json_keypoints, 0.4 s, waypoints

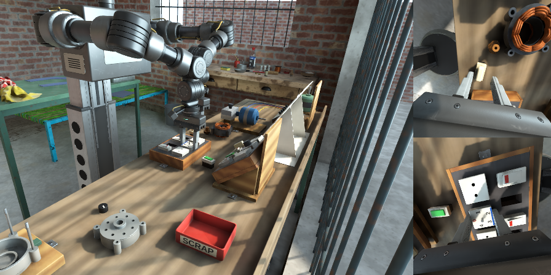R 523 -83 55, 1 0 -100, -100 0 -1, 45. L 443 101 71, 0 0 -100, 98 -18 0, 40. Base. Camera 978 -828 457, -42 82 -39, 88 48 6
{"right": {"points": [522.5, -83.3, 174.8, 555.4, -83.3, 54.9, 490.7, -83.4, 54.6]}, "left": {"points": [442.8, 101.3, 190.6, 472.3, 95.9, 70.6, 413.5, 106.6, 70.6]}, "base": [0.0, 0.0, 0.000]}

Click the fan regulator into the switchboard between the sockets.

{"right": {"points": [523.1, -83.3, 164.6, 549.5, -83.4, 44.7, 497.8, -83.6, 44.5]}, "left": {"points": [444.2, 100.7, 190.1, 473.5, 95.4, 70.1, 414.7, 106.2, 70.1]}, "base": [0.1, 0.0, 0.000]}
